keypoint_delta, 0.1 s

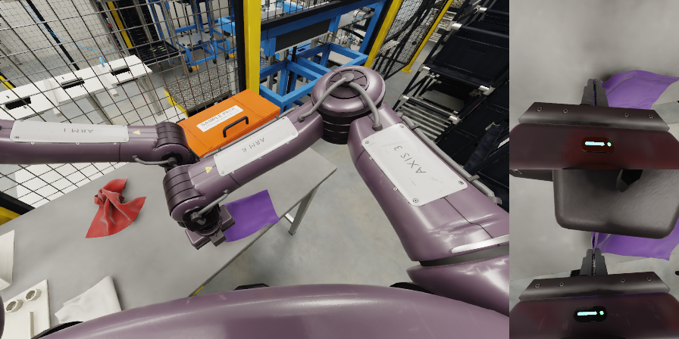R -108 561 179, 1 100 7, 81 -5 59, 4. L -149 561 271, 10 99 -3, 90 -7 42, 3. Base. Head -6 53. Camera 621, 0 80 60, 100 0 0

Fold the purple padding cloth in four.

R501499500504499503497499498 L501499501496501498504500502 B500500500
